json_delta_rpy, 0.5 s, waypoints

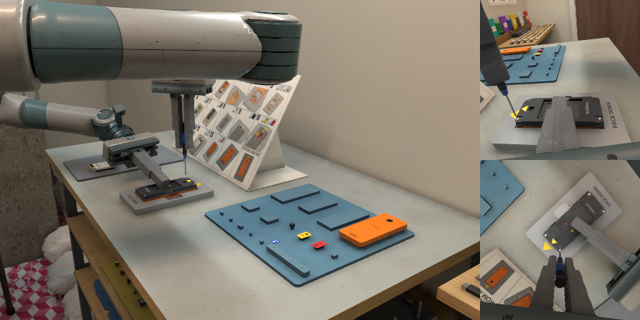R 571 -231 116, 0 0 -100, -21 98 0, 13. L 504 -216 40, -27 -90 -33, -96 29 0, 0. Base. Camera -183 -811 402, 82 47 -33, 50 -87 0

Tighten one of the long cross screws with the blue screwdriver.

{"right": {"position": {"x": -0.5, "y": 0.5, "z": -0.4}, "rotation": {"roll": 0.1, "pitch": 0.0, "yaw": 71.3}, "grip": 0.00}, "left": {"position": {"x": 0.1, "y": 0.5, "z": -2.9}, "rotation": {"roll": 0.5, "pitch": -0.1, "yaw": 0.0}}}
